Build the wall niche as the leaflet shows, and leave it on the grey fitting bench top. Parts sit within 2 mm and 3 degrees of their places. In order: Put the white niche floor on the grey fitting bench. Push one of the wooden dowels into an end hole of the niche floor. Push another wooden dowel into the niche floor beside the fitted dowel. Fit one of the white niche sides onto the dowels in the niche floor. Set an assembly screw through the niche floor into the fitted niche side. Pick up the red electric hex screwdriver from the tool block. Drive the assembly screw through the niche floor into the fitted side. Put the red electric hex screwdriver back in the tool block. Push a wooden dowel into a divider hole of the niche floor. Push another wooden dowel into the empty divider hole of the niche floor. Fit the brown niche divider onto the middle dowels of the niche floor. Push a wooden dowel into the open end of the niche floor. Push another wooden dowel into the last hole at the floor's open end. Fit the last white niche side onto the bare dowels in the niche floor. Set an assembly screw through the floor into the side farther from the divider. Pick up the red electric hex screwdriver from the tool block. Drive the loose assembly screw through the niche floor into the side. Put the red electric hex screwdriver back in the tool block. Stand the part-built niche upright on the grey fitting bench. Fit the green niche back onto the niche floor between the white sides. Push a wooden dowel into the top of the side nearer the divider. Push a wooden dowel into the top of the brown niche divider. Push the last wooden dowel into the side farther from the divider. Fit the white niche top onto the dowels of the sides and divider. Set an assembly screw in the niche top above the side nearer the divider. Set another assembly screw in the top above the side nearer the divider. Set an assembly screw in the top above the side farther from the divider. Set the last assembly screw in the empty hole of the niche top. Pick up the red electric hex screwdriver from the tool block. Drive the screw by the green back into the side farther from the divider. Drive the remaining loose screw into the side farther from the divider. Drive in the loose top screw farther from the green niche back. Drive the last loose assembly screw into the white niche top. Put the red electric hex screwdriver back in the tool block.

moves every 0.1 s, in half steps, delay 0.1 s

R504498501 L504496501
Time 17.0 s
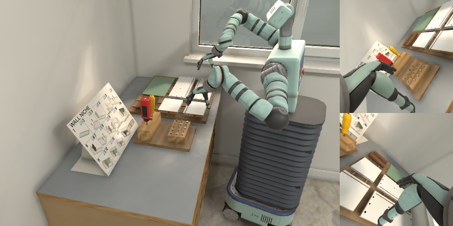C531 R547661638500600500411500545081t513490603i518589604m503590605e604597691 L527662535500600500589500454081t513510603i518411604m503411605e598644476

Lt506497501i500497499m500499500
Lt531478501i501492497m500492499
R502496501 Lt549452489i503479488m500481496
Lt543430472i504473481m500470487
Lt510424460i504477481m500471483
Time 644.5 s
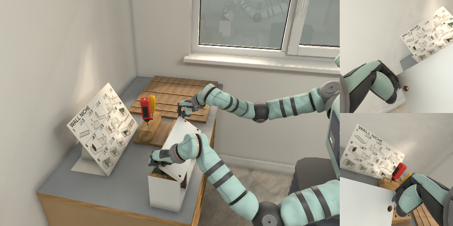C531 R504668514473596500432482571000t518537567i514542605m505537563e596664519 L482668436481595525597522491000t518463567i514458605m505463563e564664377

R493508496 L496508509i500497500
Li500497500
Li500497500
Li500497500
Ri499498498 Li500497500
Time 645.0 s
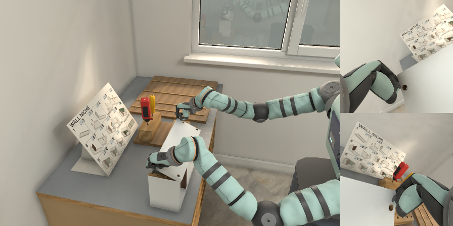C531 R503671515473596500432482571000t518537567i514542605m505537563e596664520 L480671436481595525597522491000t518463567i514458605m505463563e564664378

Li500497500
Li500497500
Li500497500
Li500497500
Li500497500
Li500497500
Li500497500
R500496494 L504496507i500498500
R495498495 L502500509i500498500
R491502496499496502500 L500502508i500498500
R488504497 L497504510500500500500i500498500
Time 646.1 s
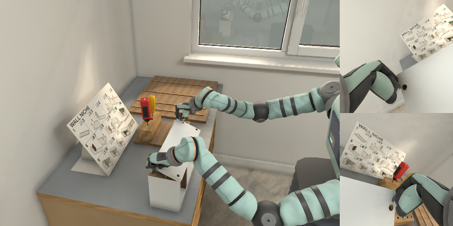C531 R502671515473596500432482571000t518537567i514542605m505537563e596663520 L480671436481595525597522491000t518463567i514457605m505463563e564664378

R488504497 L495504511i500498500
R490502497i499498499 L497502510502500501500
R493500496 L500502508
R495498495
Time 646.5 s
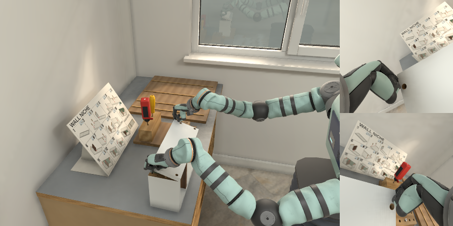C531 R500673516473596499432481571000t518537567i514542605m505537563e595662520 L478673437481595525597522492000t518463567i514458605m505463563e563663380

L504496507
hold
R502496494498498499500
hold
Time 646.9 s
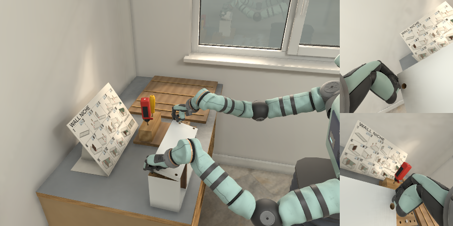C531 R499673516473596499431482570000t518537567i514542605m505537563e595661520 L478674437481595525597522492000t518463567i514458605m505463563e563663380

R502494492499498502500
Li500498500
Ri499498499 Li500498500
Li500498500
Li500498500
Li500498500
Li500498500
Li500498500
R500498494 L504496507i500498500
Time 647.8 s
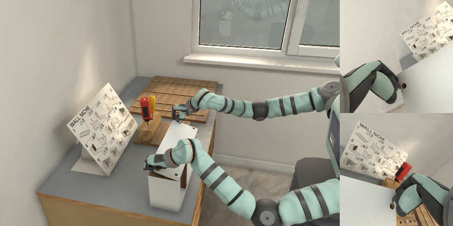C531 R499673516473596499431482570000t518537567i514543605m505537563e595662520 L478674437481595525597522492000t518463567i514458605m505463563e563663380

R497500495 L502498509i500498500
R499500496 L502500509i500498500
R500502494 L504502507i500498500
R500502492 L504502507i500498500
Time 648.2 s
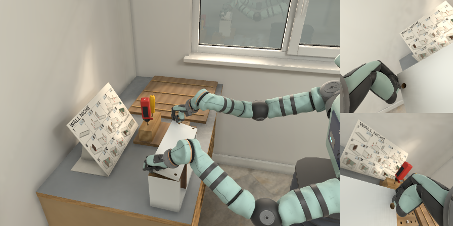C531 R498675516473596499431482570000t518537567i514543605m505537563e595661520 L477674437481595525597522492000t518463567i514458605m505463563e563663380

R502502492 L504502507i500498500
R502502494 L504502507i500498500
R500502494 L505504505i500498500
R500502492 L505502505i500498500
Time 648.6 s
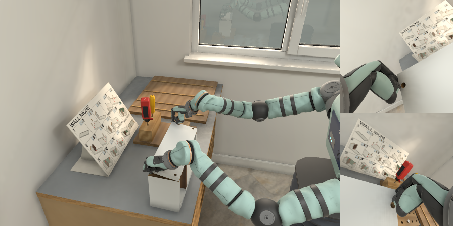C531 R498676516473596499431482570000t518537567i514543605m505537563e595662520 L477676437481595525597522492000t518463567i514458605m505463563e564664380

R500502492 L504502507i500498500
R502502494 L504500507i500498500
R502500494 L504498507i500499500
R502500494 L506498508i500498500
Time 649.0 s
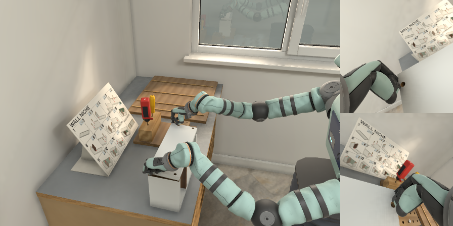C531 R498678516473596499431482570000t518537567i514543605m505537563e595662520 L477677437481595525597522492000t518463567i514458605m505463563e564664380

Rt499500500 L506498508i500498500
R502498494 Li500498500
R502500494 L504496507i500499500
L504496507
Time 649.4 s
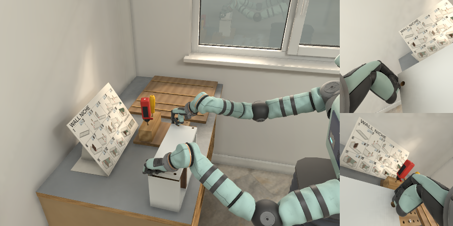C531 R498678516473596499431482570000t518537567i514543605m505537563e595662519 L477678437481595525597522492000t518463567i514457605m505463563e564665380

L504496507499500502500
Li500499500
Li500498500
Rt499499501 Li500498500
Li500498500
Ri500497498 Li500498500
Lt499499500i500498500
Li500498500
Li500498500
Li500498500
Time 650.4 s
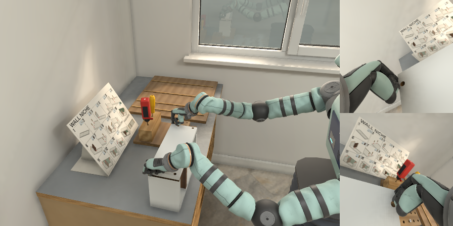C531 R498678516473596499431482570000t518537567i514543605m505537563e595662519 L477678437480595524597522492000t517462567i514458605m505463563e564665380

R501496502i500496498 L501494502t501501500i500498500
R504496509i500496498 L499494496i500498500
R505496514e501492513 L498492491i500497500
R504492516 L497490487i500497500
R505478514i499503501 L499478489i500499500
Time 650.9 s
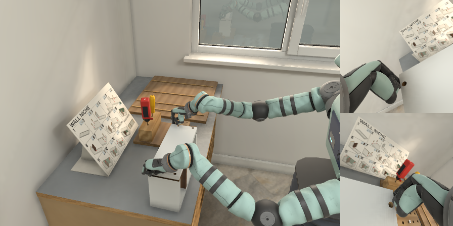C531 R498678518473596498431482570000t517537568i515538604m505537563e596662521 L476678436480595525597522492000t518463567i515459605m505463563e564664380

R505466503t501501500 L503466495i499500500
R514464495500498500500 L513466499500498500500i499499500
R522472487500494500500i500501500 L522472502501494498500
R530484481499490502500i500501500 L532482502501490498500i500499500
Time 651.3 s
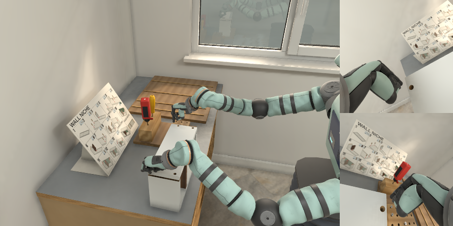C531 R499673519473596498430482569000t518537568i515539604m505537563e596661522 L476673435480595525597523492000t518463567i515460604m505463563e563663379

R535490476499490502500 L540490504498490499500
R536494474500490500500 L542494507499490498500i500499501
R536496474500488500500 L542498505499488498500
R536496474499488502500 L542498505499488498500
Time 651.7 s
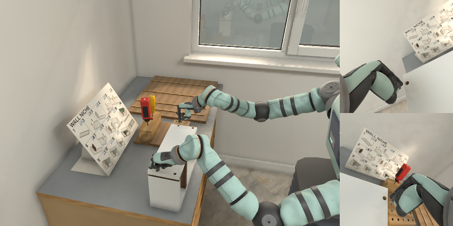C531 R505671514472596496425481564000t518537568i515538604m505537563e599666524 L484671435479595523598521500000t518463568i515462604m505463563e565666379

R533498476499490502500 L538498506499490498500
R523504483500494500500 L526504505501494498500i500499500
R512510493e506506508 L512510501
R505514497500498500500 L504514499
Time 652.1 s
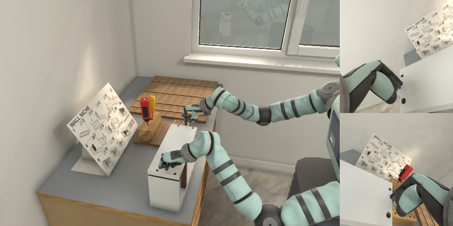C531 R512671509471596494421480558000t518537568i515538604m505537563e602672524 L491671437479595521598520507000t518463568i515461604m505463563e567671380

R502514501 L502512501498500499500
R502512501 L502512501i499497501
R502514501 L502516501
R500516500 L500518500i499497501
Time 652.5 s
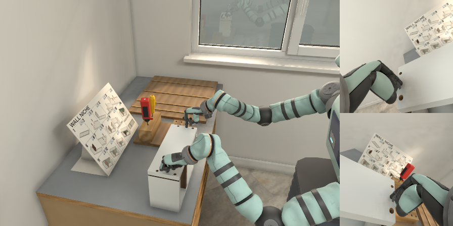C531 R512674509471595494421480558000t518537568i515539604m505537563e604673526 L492674436479596521598520507000t518463568i515460604m505463563e568672380

R499520502i499502501 L498522499i500501500
Li499497501
Li499499501
L496518499i500501500
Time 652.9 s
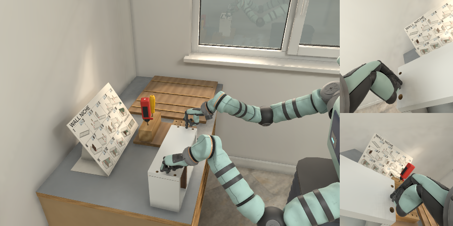C531 R513675508470595494421479557000t518537568i514540605m505537563e604673526 L492675437478595521598521507000t518463568i514459605m505463563e568672380

hold
Li500502499
R498516501 L498518499
R498520501 L498522499
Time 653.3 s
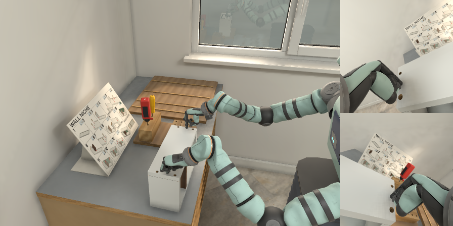C531 R513675508470595494421479557000t518537568i514540604m505537563e604673526 L492675437478595521598521507000t518463568i514460605m505463563e568672380

L498524499i500503499
L498526499i500502499
Ri500501500 L498528499
Li500503499
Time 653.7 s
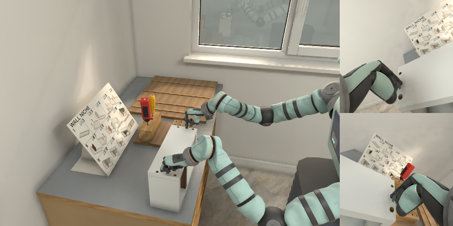C531 R513675508470595494421479557000t518537568i514541605m505537563e604673526 L492675437478595521597521507000t518463568i514459605m505463563e568672380

Ri499502500 L496528499i501504499
Ri499501500 Li501505498
L496528499i500503499
hold
